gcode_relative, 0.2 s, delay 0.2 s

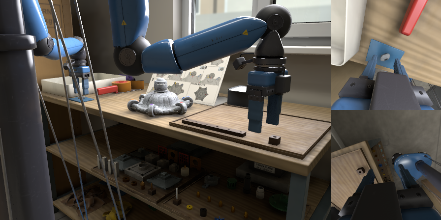R 158 -526 99, 0 0 -100, -93 37 0, 71. L 518 368 44, 0 0 -100, -9 -100 0, 50. Base. Camera -498 -594 296, 87 43 -25, 44 -90 -1

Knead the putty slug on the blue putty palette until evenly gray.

T2 G91 G1 X0.2 Y-0.7 Z-9.0 A0.0 B0.0 C11.8 S50.0
